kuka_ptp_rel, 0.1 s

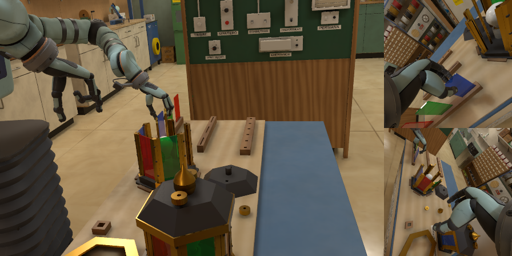R joints 145 92 -146 130 -92 34 -173, 409 -249 289, 0 0 -100, 80 60 0, 40, tips 13 3 104, 13 75 105, 5 37 62. L joints 63 67 -75 117 54 -66 90, 492 197 120, 5 -1 -100, -98 18 -5, 19, tips 13 -24 104, 18 -55 105, 3 -56 105. Torso joints 289. Base. Camera 665 -912 491, -6 93 -35, 100 4 -8

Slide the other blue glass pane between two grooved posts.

R: GRIP(40.4)
L: PTP_REL {A1 -0.04, A2 -0.08, A3 0.00, A4 0.00, A5 -0.07, A6 -0.06, A7 0.08}
L: GRIP(19.4)
